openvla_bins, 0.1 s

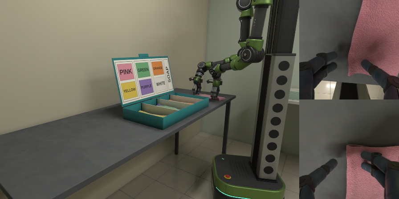R 410 -56 1787, -5 96 29, 63 -20 75, 44, tips 0 -31 146, 12 30 147, -12 30 147. L 537 -25 1655, -5 97 25, 63 -17 76, 45, tips 0 32 146, 12 -30 147, -12 -30 147. Base. Camera 399, 0 -97 -23

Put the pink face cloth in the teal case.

128 131 129 128 128 128 90 128 128 128 128 128 128 128 128 128 128 131 129 128 128 128 90 128 128 128 128 128 128 128 128 128 128 128 128
